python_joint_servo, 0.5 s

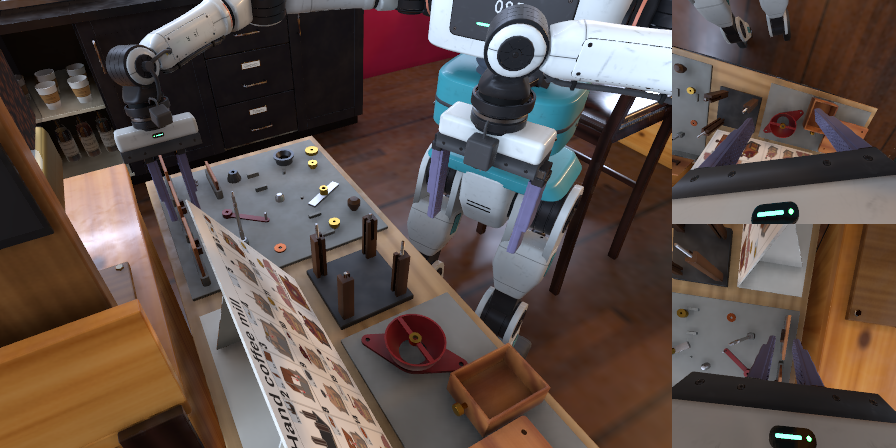R joints 93 39 -102 46 -70 78 -61, 621 -357 935, 8 19 -98, 91 -42 -1, 32. L joints 101 32 -91 101 -80 93 -111, 442 116 1023, -1 0 -100, 0 100 0, 113. Torso joints 387. Base. Camera 933 272 1455, -57 -48 -66, -62 78 -3
right.servo_j([1.616, 0.682, -1.788, 0.808, -1.225, 1.363, -1.056])
right.gripper.move(0.032)
left.servo_j([1.754, 0.564, -1.580, 1.765, -1.394, 1.626, -1.937])
left.gripper.move(0.113)
torso.move(0.387)
base.move(0.000, 0.000, 0.000)

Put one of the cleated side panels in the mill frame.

right.servo_j([1.576, 0.665, -1.781, 0.774, -1.225, 1.320, -1.079])
left.servo_j([1.651, 0.662, -1.628, 1.546, -1.507, 1.564, -2.259])
